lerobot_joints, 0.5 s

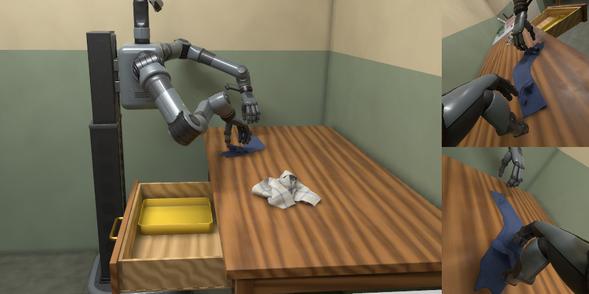R joints 23 52 -59 134 19 -65 44, 429 -40 855, 2 1 -100, 81 59 2, 63, tips 17 6 123, 27 86 124, 6 86 125, -16 87 121. L joints 64 80 -78 97 130 -50 -68, 545 271 883, 1 -3 -100, -19 98 -3, 60, tips 17 -8 124, 27 -85 125, 6 -85 125, -16 -85 121. Torso joints 647. Base. Camera 103 -1836 1376, 14 95 -29, 99 -14 1
{"right_j1.pos": 23.0, "right_j2.pos": 51.7, "right_j3.pos": -58.9, "right_j4.pos": 133.9, "right_j5.pos": 19.3, "right_j6.pos": -64.9, "right_j7.pos": 43.7, "right_grip.pos": 66, "right_thumb_x.pos": 17.2, "right_thumb_y.pos": 6.4, "right_thumb_z.pos": 123.3, "right_index_x.pos": 27.2, "right_index_y.pos": 86.3, "right_index_z.pos": 124.4, "right_middle_x.pos": 5.6, "right_middle_y.pos": 86.4, "right_middle_z.pos": 124.6, "right_ring_x.pos": -16.1, "right_ring_y.pos": 86.6, "right_ring_z.pos": 121.2, "left_j1.pos": 64.4, "left_j2.pos": 80.5, "left_j3.pos": -77.9, "left_j4.pos": 97.5, "left_j5.pos": 129.9, "left_j6.pos": -50.0, "left_j7.pos": -67.7, "left_grip.pos": 63, "left_thumb_x.pos": 16.6, "left_thumb_y.pos": -7.8, "left_thumb_z.pos": 124.1, "left_index_x.pos": 27.0, "left_index_y.pos": -84.6, "left_index_z.pos": 125.1, "left_middle_x.pos": 5.6, "left_middle_y.pos": -85.0, "left_middle_z.pos": 124.6, "left_ring_x.pos": -16.0, "left_ring_y.pos": -85.2, "left_ring_z.pos": 120.8, "t1.pos": 647.5, "forward.pos": 0.0, "left.pos": 0.0, "turn_left.pos": 0.0}

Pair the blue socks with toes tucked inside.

{"right_j1.pos": 22.8, "right_j2.pos": 51.9, "right_j3.pos": -58.7, "right_j4.pos": 134.0, "right_j5.pos": 19.4, "right_j6.pos": -64.8, "right_j7.pos": 43.7, "right_grip.pos": 66, "right_thumb_x.pos": 17.1, "right_thumb_y.pos": 6.3, "right_thumb_z.pos": 123.4, "right_index_x.pos": 27.1, "right_index_y.pos": 86.7, "right_index_z.pos": 124.3, "right_middle_x.pos": 5.6, "right_middle_y.pos": 86.8, "right_middle_z.pos": 124.6, "right_ring_x.pos": -16.5, "right_ring_y.pos": 87.1, "right_ring_z.pos": 121.1, "left_j1.pos": 64.5, "left_j2.pos": 80.3, "left_j3.pos": -78.0, "left_j4.pos": 97.5, "left_j5.pos": 129.7, "left_j6.pos": -49.9, "left_j7.pos": -67.4, "left_grip.pos": 63, "left_thumb_x.pos": 16.5, "left_thumb_y.pos": -8.0, "left_thumb_z.pos": 124.1, "left_index_x.pos": 27.1, "left_index_y.pos": -84.4, "left_index_z.pos": 125.1, "left_middle_x.pos": 5.6, "left_middle_y.pos": -85.0, "left_middle_z.pos": 124.6, "left_ring_x.pos": -16.5, "left_ring_y.pos": -85.2, "left_ring_z.pos": 120.8, "t1.pos": 647.5, "forward.pos": -1.3, "left.pos": 0.0, "turn_left.pos": 0.4}
